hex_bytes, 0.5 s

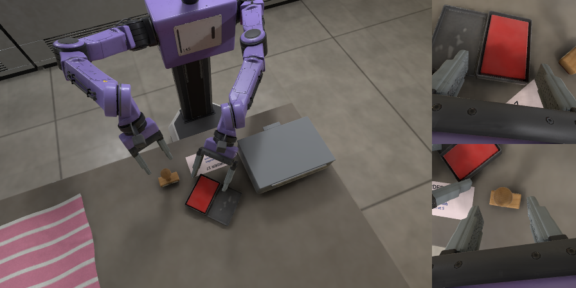R -178 667 288, 31 87 -39, -78 -1 -62, 62. L -31 744 261, -33 62 -71, -91 0 42, 94. Camera 768, -1 89 46, 100 2 0

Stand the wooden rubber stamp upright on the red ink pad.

8008008008008008005727FC8008098008008004E2
